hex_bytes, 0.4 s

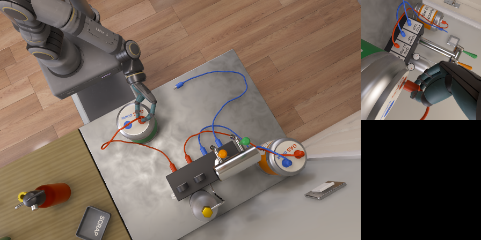R -131 911 166, -33 40 -85, 92 -5 -38, 11, tips 13 26 104, 18 51 105, 5 48 105. Base. Camera 1146, 0 99 17, 100 0 0

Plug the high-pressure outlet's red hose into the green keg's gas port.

8577F4821800800800FFF8048217ED7F77EE7F6800800800800800800
